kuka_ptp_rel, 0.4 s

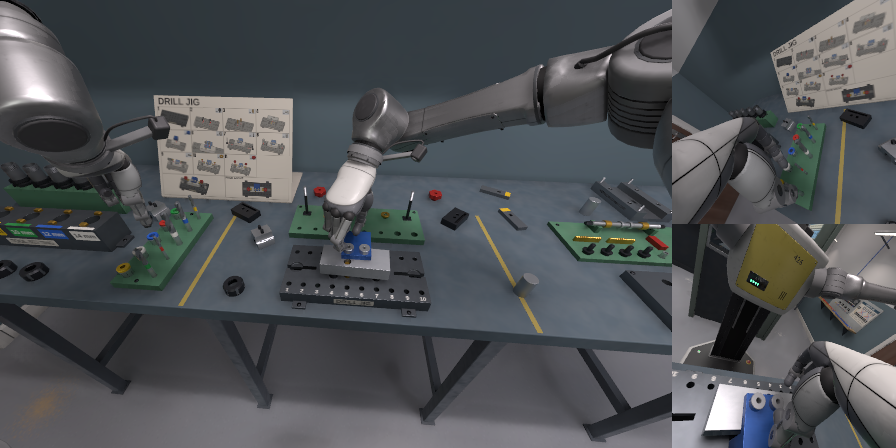R joints 110 38 -113 85 -18 74 67, 501 14 118, -5 2 -100, -88 47 5, 20, tips 16 25 122, 17 76 123, 7 47 80, -11 43 71. L joints 120 98 -101 127 -100 91 -87, 463 377 191, 0 0 -100, -71 -70 0, 14, tips 15 -29 134, 16 -72 135, 7 -47 80, -11 -43 71. Torso joints 618. Base. Head 5 40. Camera 139 10 466, 76 6 -65, 9 -100 0

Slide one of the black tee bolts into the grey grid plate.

R: PTP_REL {A1 1.07, A2 1.56, A3 0.61, A4 -0.77, A5 -7.57, A6 14.62, A7 -16.70}
R: GRIP(20.4)
L: PTP_REL {A1 -3.78, A2 -9.50, A3 1.20, A4 -4.14, A5 -1.28, A6 -7.71, A7 1.45}
L: GRIP(5.0)
L: SET_thumb({thumb_x 0.7, thumb_y -4.8, thumb_z -1.5})
L: SET_index({index_x 0.7, index_y 5.3, index_z -1.5})
L: SET_ring({ring_x 0.0, ring_y 0.0, ring_z -1.1})
